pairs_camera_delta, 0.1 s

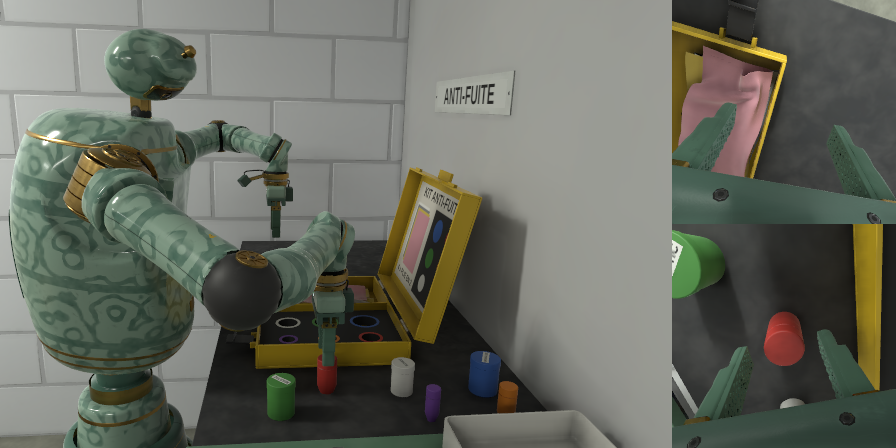R -18 227 923, -3 98 22, -13 -22 97, 58. L -162 13 1373, -3 98 22, -16 -22 96, 80. Base. Camera 1328, 2 -97 -22

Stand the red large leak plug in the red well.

R: position x=+1 y=+15 z=+3 rotation rx=+0.1 ry=+0.0 rz=-0.1 | L: position x=+0 y=+0 z=+0 | base forward=+0 left=+0 turn_left=+0.0
